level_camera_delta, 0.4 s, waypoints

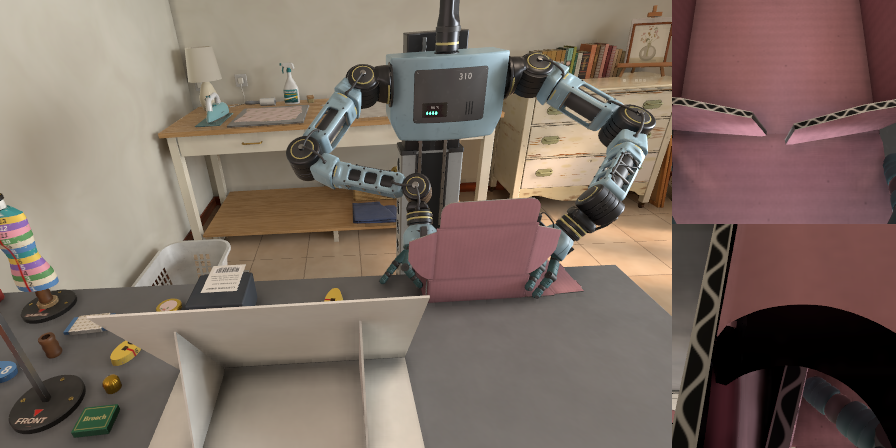R 165 550 720, -2 78 -63, 100 0 -2, 112, tips 19 -92 115, 19 92 115, -19 18 127, -19 -14 128. L 385 553 755, -70 72 -2, -1 2 100, 112, tips 17 74 128, 19 -84 121, -19 -75 125, -19 69 127. Base. Camera 1332, -3 47 88, 100 6 0

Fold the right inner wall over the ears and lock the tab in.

R500501499500500500500t500500500i500499500m500484496r500516492 L500505499502500499499t500497502i500507504m500508503r500491503 B500500500
